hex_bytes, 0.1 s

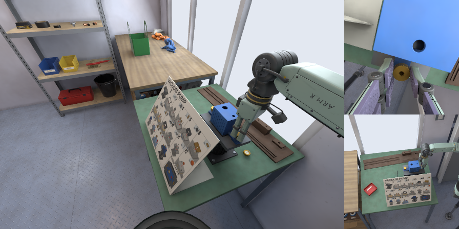R 245 388 333, 0 100 0, 79 0 61, 24. Base. Head 0 42. Camera 586, 0 67 74, 100 0 0

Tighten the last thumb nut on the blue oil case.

7FC7FD8008007FF811B6A800800800800800
